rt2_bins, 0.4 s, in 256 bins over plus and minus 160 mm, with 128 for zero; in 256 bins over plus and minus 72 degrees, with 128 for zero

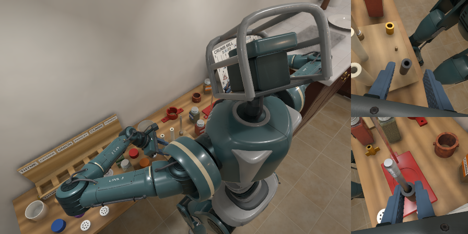R 367 -375 122, 19 67 -72, 96 -26 0, 18. L 295 129 105, -34 -61 -71, -87 49 0, 46. Base. Camera -134 387 905, 52 -39 -76, -64 -77 -4

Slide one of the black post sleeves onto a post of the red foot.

0 128 128 86 128 128 128 227 128 128 128 128 128 128 149 128 128 128
